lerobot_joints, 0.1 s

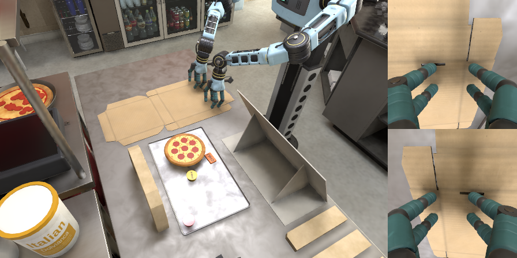R joints 63 14 -90 61 56 -68 -36, 564 -92 23, 21 -8 -98, -1 100 -8, 45, tips 19 -31 131, 19 31 131, -19 31 131, -19 -31 131. L joints 65 15 -93 62 58 -68 -34, 560 91 24, 20 8 -98, -1 100 8, 46, tips 19 31 131, 19 -31 131, -19 -31 131, -19 31 131. Torso joints 839. Base. Camera 1046 867 811, -30 -61 -73, -90 44 0
{"right_j1.pos": 62.7, "right_j2.pos": 14.5, "right_j3.pos": -89.7, "right_j4.pos": 61.4, "right_j5.pos": 56.1, "right_j6.pos": -68.1, "right_j7.pos": -36.5, "right_grip.pos": 41, "right_thumb_x.pos": 18.6, "right_thumb_y.pos": -30.9, "right_thumb_z.pos": 131.1, "right_index_x.pos": 18.6, "right_index_y.pos": 30.8, "right_index_z.pos": 130.9, "right_middle_x.pos": -18.6, "right_middle_y.pos": 31.0, "right_middle_z.pos": 131.2, "right_ring_x.pos": -18.6, "right_ring_y.pos": -31.4, "right_ring_z.pos": 131.2, "left_j1.pos": 64.5, "left_j2.pos": 14.5, "left_j3.pos": -92.9, "left_j4.pos": 62.1, "left_j5.pos": 58.5, "left_j6.pos": -67.5, "left_j7.pos": -33.6, "left_grip.pos": 41, "left_thumb_x.pos": 18.6, "left_thumb_y.pos": 31.1, "left_thumb_z.pos": 131.1, "left_index_x.pos": 18.6, "left_index_y.pos": -30.9, "left_index_z.pos": 130.9, "left_middle_x.pos": -18.6, "left_middle_y.pos": -30.8, "left_middle_z.pos": 131.3, "left_ring_x.pos": -18.6, "left_ring_y.pos": 31.2, "left_ring_z.pos": 131.3, "t1.pos": 839.5, "forward.pos": 0.0, "left.pos": 0.0, "turn_left.pos": 0.0}

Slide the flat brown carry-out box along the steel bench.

{"right_j1.pos": 62.5, "right_j2.pos": 16.1, "right_j3.pos": -90.0, "right_j4.pos": 64.2, "right_j5.pos": 55.5, "right_j6.pos": -68.7, "right_j7.pos": -35.3, "right_grip.pos": 41, "right_thumb_x.pos": 18.6, "right_thumb_y.pos": -30.8, "right_thumb_z.pos": 131.1, "right_index_x.pos": 18.6, "right_index_y.pos": 31.5, "right_index_z.pos": 130.4, "right_middle_x.pos": -18.6, "right_middle_y.pos": 31.6, "right_middle_z.pos": 130.3, "right_ring_x.pos": -18.6, "right_ring_y.pos": -31.4, "right_ring_z.pos": 130.4, "left_j1.pos": 64.4, "left_j2.pos": 14.6, "left_j3.pos": -93.3, "left_j4.pos": 63.4, "left_j5.pos": 57.8, "left_j6.pos": -68.1, "left_j7.pos": -32.2, "left_grip.pos": 41, "left_thumb_x.pos": 18.6, "left_thumb_y.pos": 31.2, "left_thumb_z.pos": 131.7, "left_index_x.pos": 18.6, "left_index_y.pos": -31.0, "left_index_z.pos": 131.4, "left_middle_x.pos": -18.6, "left_middle_y.pos": -31.0, "left_middle_z.pos": 131.4, "left_ring_x.pos": -18.6, "left_ring_y.pos": 30.9, "left_ring_z.pos": 131.4, "t1.pos": 839.1, "forward.pos": -0.1, "left.pos": 0.0, "turn_left.pos": 0.0}
